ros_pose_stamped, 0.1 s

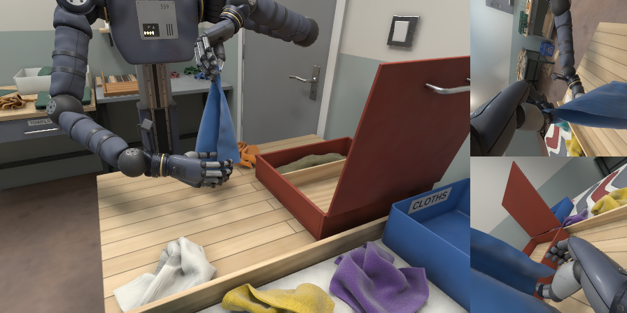R 533 51 942, -27 95 -14, 96 27 0, 51, tips 15 14 124, 21 79 125, 4 80 126, -12 80 122, -28 82 109. L 472 59 1149, 57 -8 -82, 13 99 0, 0, tips 13 -43 123, 22 -48 125, 5 -51 127, -12 -47 122, -28 -49 109. Base. Camera 1165 -195 1304, -81 37 -46, 41 91 1
right_pose: {position: {x: 0.5328, y: 0.0508, z: 0.9425}, orientation: {x: -0.457, y: -0.603, z: -0.395, w: 0.522}}
right_gripper: {position: 0.0506}
right_thumb: {thumb_x: 0.0152, thumb_y: 0.0139, thumb_z: 0.1241}
right_index: {index_x: 0.0212, index_y: 0.0790, index_z: 0.1254}
right_middle: {middle_x: 0.0038, middle_y: 0.0800, middle_z: 0.1258}
right_ring: {ring_x: -0.0123, ring_y: 0.0799, ring_z: 0.1217}
right_little: {little_x: -0.0276, little_y: 0.0816, little_z: 0.1091}
left_pose: {position: {x: 0.4725, y: 0.0594, z: 1.1493}, orientation: {x: 0.064, y: 0.951, z: -0.019, w: 0.300}}
left_gripper: {position: 0.0000}
left_thumb: {thumb_x: 0.0126, thumb_y: -0.0428, thumb_z: 0.1234}
left_index: {index_x: 0.0220, index_y: -0.0481, index_z: 0.1250}
left_middle: {middle_x: 0.0053, middle_y: -0.0505, middle_z: 0.1268}
left_ring: {ring_x: -0.0120, ring_y: -0.0469, ring_z: 0.1220}
left_little: {little_x: -0.0276, little_y: -0.0489, little_z: 0.1087}
base: {forward: 0.0000, left: 0.0000, turn_left: 0.000}

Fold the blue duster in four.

right_pose: {position: {x: 0.5319, y: 0.0518, z: 0.9423}, orientation: {x: -0.457, y: -0.603, z: -0.395, w: 0.522}}
right_gripper: {position: 0.0412}
right_thumb: {thumb_x: 0.0152, thumb_y: 0.0189, thumb_z: 0.1241}
right_index: {index_x: 0.0212, index_y: 0.0740, index_z: 0.1254}
right_middle: {middle_x: 0.0038, middle_y: 0.0740, middle_z: 0.1248}
right_ring: {ring_x: -0.0123, ring_y: 0.0749, ring_z: 0.1217}
right_little: {little_x: -0.0276, little_y: 0.0766, little_z: 0.1091}
left_pose: {position: {x: 0.4724, y: 0.0595, z: 1.1493}, orientation: {x: 0.065, y: 0.951, z: -0.020, w: 0.300}}
left_thumb: {thumb_x: 0.0197, thumb_y: -0.0758, thumb_z: 0.1051}
left_index: {index_x: 0.0180, index_y: -0.0286, index_z: 0.1147}
left_middle: {middle_x: 0.0049, middle_y: -0.0364, middle_z: 0.1188}
left_ring: {ring_x: -0.0120, ring_y: -0.0468, ring_z: 0.1220}
left_little: {little_x: -0.0276, little_y: -0.0495, little_z: 0.1092}
